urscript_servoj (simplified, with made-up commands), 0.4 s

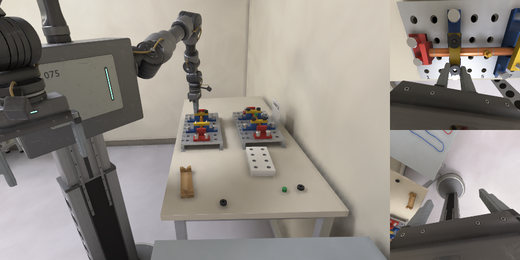R joints 119 27 -81 138 -84 33 -155, 352 -159 389, 0 0 -100, 0 -100 0, 110. L joints 40 118 -147 93 13 18 -80, -146 701 113, 0 0 -100, 49 -87 0, 24. Torso joints 856. Camera 801 -205 611, -66 61 -43, 70 71 -6
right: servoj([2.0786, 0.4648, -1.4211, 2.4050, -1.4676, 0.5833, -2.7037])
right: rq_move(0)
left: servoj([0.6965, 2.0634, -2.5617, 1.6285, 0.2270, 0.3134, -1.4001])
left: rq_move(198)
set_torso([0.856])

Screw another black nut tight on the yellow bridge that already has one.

right: servoj([2.0796, 0.4650, -1.4203, 2.4049, -1.4677, 0.5845, -2.7036])
left: servoj([0.7060, 2.0695, -2.5577, 1.6282, 0.2117, 0.3149, -2.0629])
left: rq_move(166)
